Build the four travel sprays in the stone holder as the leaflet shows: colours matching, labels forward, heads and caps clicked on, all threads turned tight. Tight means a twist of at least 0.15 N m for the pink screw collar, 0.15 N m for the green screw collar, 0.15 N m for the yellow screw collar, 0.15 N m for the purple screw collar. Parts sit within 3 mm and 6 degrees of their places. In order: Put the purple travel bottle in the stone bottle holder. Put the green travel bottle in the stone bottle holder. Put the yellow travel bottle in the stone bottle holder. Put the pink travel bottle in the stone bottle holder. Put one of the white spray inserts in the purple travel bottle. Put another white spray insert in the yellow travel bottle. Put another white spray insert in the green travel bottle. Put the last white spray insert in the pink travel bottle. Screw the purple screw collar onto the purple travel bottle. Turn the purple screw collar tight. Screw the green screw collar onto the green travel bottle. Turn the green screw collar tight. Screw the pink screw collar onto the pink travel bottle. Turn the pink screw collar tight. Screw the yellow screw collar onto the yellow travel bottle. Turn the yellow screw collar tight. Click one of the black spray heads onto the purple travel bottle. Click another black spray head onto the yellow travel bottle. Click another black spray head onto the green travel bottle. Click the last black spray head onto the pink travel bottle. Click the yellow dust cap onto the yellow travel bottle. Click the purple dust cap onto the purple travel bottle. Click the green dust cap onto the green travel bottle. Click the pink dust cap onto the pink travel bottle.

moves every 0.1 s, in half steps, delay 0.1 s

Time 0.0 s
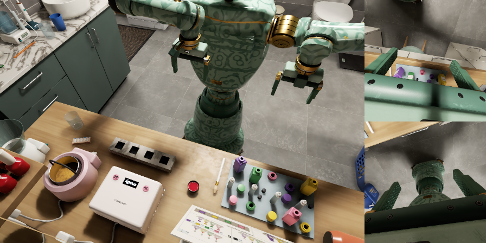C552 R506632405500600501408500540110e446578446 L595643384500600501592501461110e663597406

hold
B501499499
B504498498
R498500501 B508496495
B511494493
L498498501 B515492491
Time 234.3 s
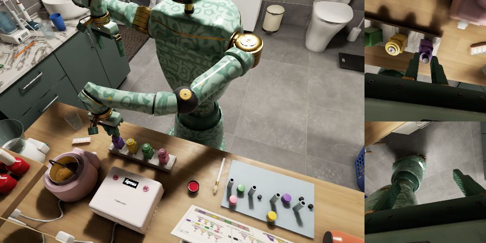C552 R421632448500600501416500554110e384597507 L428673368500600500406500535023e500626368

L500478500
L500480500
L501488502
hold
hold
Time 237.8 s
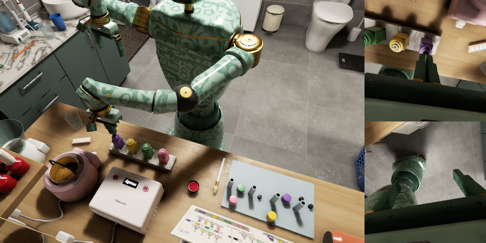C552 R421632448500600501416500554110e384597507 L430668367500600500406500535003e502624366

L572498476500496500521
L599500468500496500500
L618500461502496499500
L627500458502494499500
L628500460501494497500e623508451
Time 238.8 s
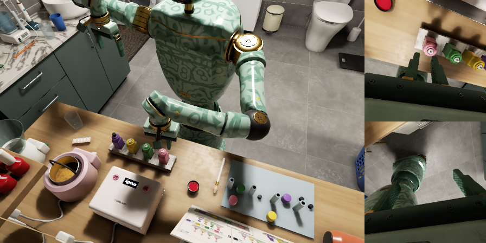C552 R421632448500600501416500554110e384597507 L487668348499600499403499524024e562627342

L630498459501488497500
L630498459502486499500e622500530
L628500460502486499500
L629500457501486497500
L629498457499486498500
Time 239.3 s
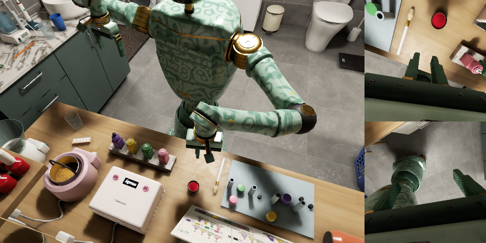C552 R421632448500600501416500554110e384597507 L522668337499600500401499512024e595626351

L630500459499488498500
L630500459499490498500
L628498460499490498500
L626498461500490500500
L626500461502492499500
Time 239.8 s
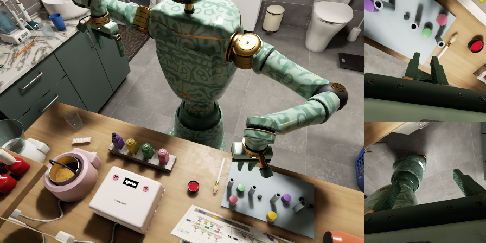C552 R421632448500600501416500554110e384597507 L556668325499600500400499501024e617619368

L628500460499492498500
L626500461499494498500
L624502461499494498500
L611520466
L594538472500496500500
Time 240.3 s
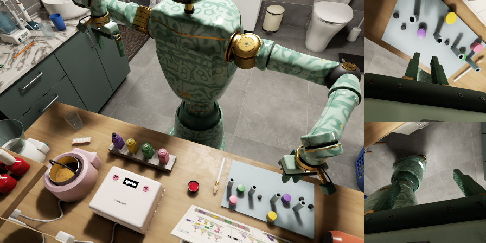C552 R421632448500600501416500554110e384597507 L590669314500600500400500495024e625613378

L567542480
L540536488
L515522495
hold
hold
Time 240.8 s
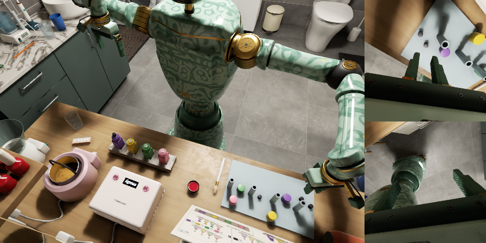C552 R421632448500600501416500554110e384597507 L602677310499600500400500494024e625613378

hold
hold
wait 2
L498500501
hold
hold
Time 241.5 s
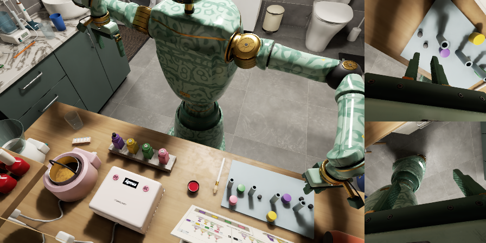C552 R421632448500600501416499554110e384597507 L602677310500600500400500494024e625613378

hold
L500508500
L499520498
L499540498
L500558500
L501564502
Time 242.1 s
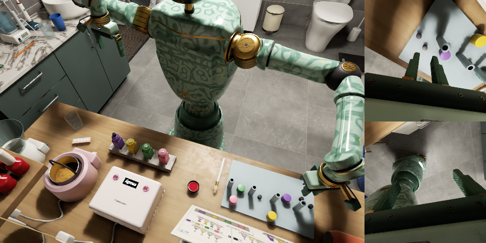C552 R421632448500600501416500554110e384597507 L602684310500600500400500494024e624615377

L501562502
L500546500
L500528500
L501514502
hold
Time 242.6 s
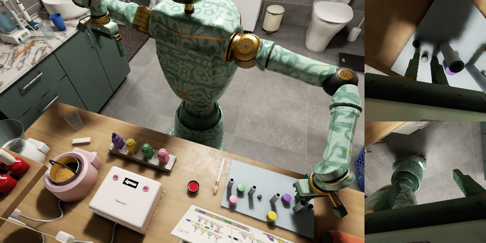C552 R421632448500600501416500554110e384597507 L602697310500600500400500494024e623617375

L500498500
L500498500499500498476
hold
L500498500500500500500
hold
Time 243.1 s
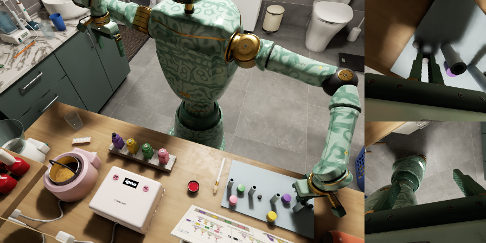C552 R421632448500600501416500554110e384597507 L602697310500600500400500494013e623617375

hold
hold
L501482502
L499460503
L489430504
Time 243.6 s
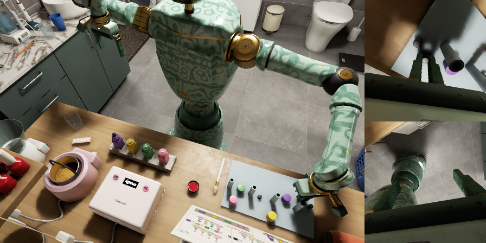C552 R421632448500600501416499554110e384597507 L602693310500600500400500494013e623616376

L474406510
L449398518
L424406525
L401432532
L384462538
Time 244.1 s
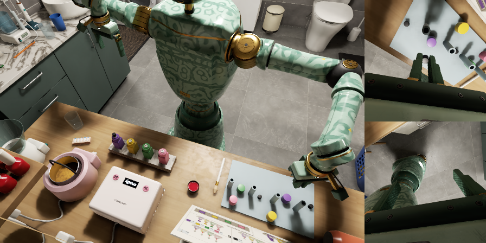C552 R421632448500600501416499554110e384597507 L586669315500600499400500494013e624613377

L376484541
L375496541501500502500
L373500542e457530445
L373500542
L375498541
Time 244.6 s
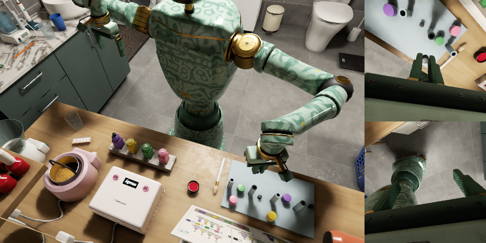C552 R421632448500600501416499554110e384597507 L556667325500600500400500494013e617619368

L375502543
L377500543
L377498543
L375498543
L375500543
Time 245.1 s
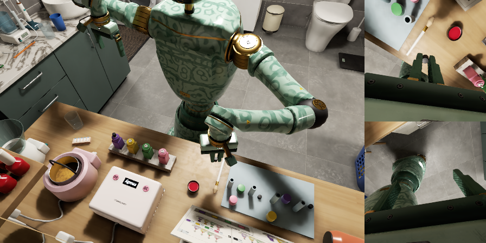C552 R421632448500600501416499554110e384597507 L519667338501600500400501494013e589626348

L376500541
L376498541
L377498543
L377500543
L377500543
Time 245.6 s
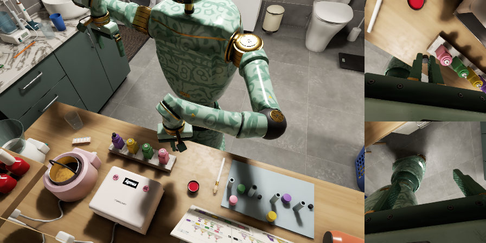C552 R421632448500600501416499554110e384597507 L486667349501600500400501494013e556625342

L377500543
L376498541e380504527
L381498541e386506537
L394500536
L411500530
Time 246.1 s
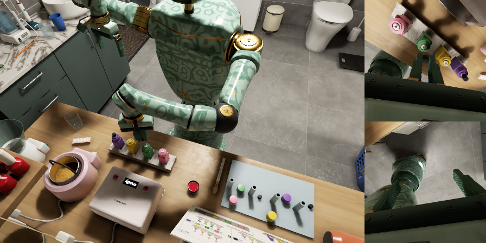C552 R421632448500600501416499554110e384597507 L456667360501600500400502494013e529625348

L439500520
L464500511
L484500504
L496500499
hold
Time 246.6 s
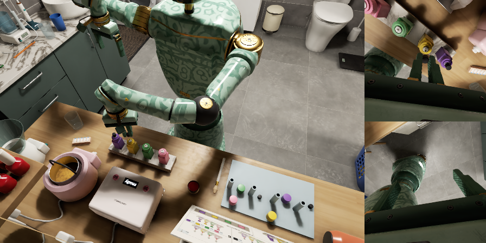C552 R421632448500600501416499554110e384597507 L444668364500600500400500494013e515624355

hold
hold
hold
L503498501
L504498501
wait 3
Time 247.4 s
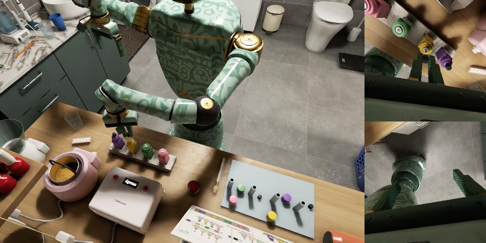C552 R421632448500600501416500554110e384597507 L445667363500600500400500494013e515624355

L501504496
L503510490
L503512490
L502510493
L501508497
L500508500
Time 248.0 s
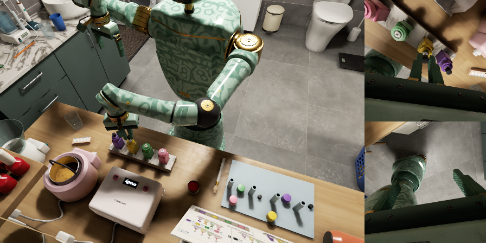C552 R421632448500600501416500554110e384597507 L445670362500600500400500494013e516626355

hold
L500502500
L501504502
L501504502
hold
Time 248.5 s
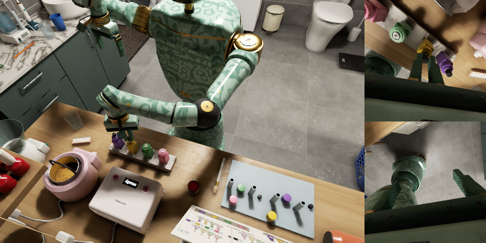C552 R421632448500600501416500554110e384597507 L445672362500600500400500494013e516627355

L502500499
hold
hold
L501502502
L501502502500500500511
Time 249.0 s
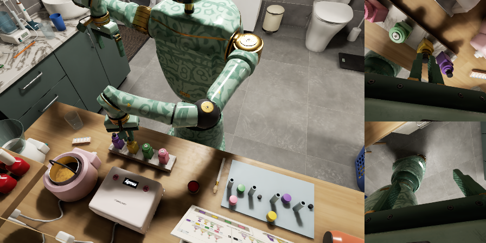C552 R421632448500600501416500554110e384597507 L445672362500600500400500494013e516628355

L501502502
hold
hold
L500496500
L500488500
L501480502
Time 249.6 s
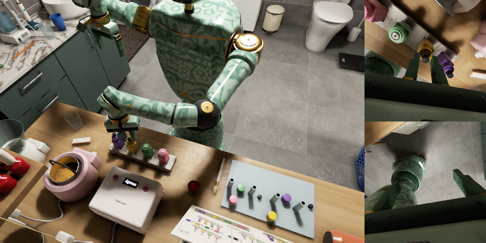C552 R421632448500600501416500554110e384597507 L445672362500600500400500494024e516627355

L501482502
L502488499
hold
hold
L500500500500500500483
